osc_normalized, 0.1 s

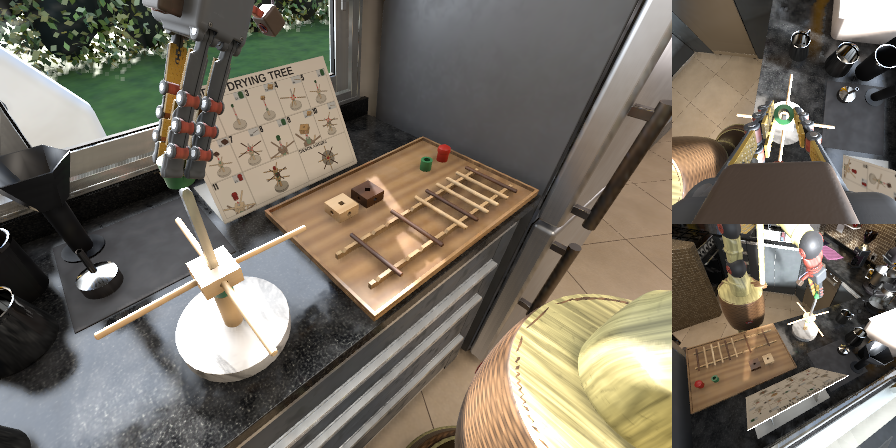R 486 356 348, -11 48 -87, 97 23 0, 30. Camera 115 404 536, 61 -43 -67, -58 -81 -1

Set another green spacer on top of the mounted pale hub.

[0.002, 0.001, -0.011, 0.006, 0.001, 0.001, 0.70]
